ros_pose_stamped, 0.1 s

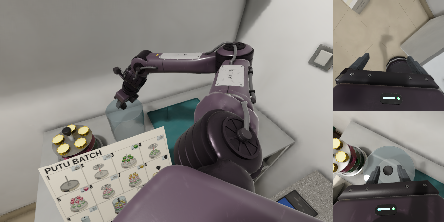R 513 -529 226, 52 -8 -85, -15 -99 0, 50. L 557 263 84, 10 0 -99, 0 -100 0, 110. Base. Head -66 45. Camera 88 -77 748, 28 -65 -70, -92 -40 0
right_pose: {position: {x: 0.5130, y: -0.5295, z: 0.2264}, orientation: {x: 0.959, y: -0.073, z: 0.275, w: 0.021}}
right_gripper: {position: 0.0497}
left_pose: {position: {x: 0.5566, y: 0.2635, z: 0.0842}, orientation: {x: -0.999, y: 0.000, z: -0.052, w: 0.000}}
left_gripper: {position: 0.1100}
base: {forward: 0.0000, left: 0.0000, turn_left: 0.000}
head: {pan: -1.157, tilt: 0.779}

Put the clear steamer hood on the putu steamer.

right_pose: {position: {x: 0.5136, y: -0.5288, z: 0.2110}, orientation: {x: 0.958, y: -0.073, z: 0.275, w: 0.021}}
left_pose: {position: {x: 0.5568, y: 0.2634, z: 0.0841}, orientation: {x: -0.999, y: 0.000, z: -0.052, w: 0.000}}
base: {forward: 0.0000, left: 0.0001, turn_left: 0.000}
